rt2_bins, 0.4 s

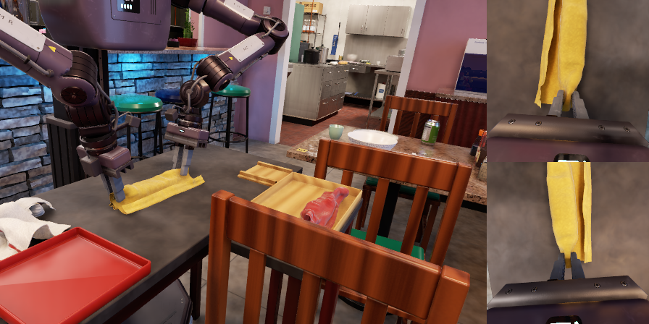R 243 -179 31, 0 26 -97, 100 1 0, 11. L 242 37 28, 0 -26 -97, -100 0 0, 17. Base. Camera 832 -661 379, -46 82 -33, 85 51 8

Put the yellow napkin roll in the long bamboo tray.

0 128 128 129 128 128 128 244 128 128 128 128 128 128 229 128 128 128
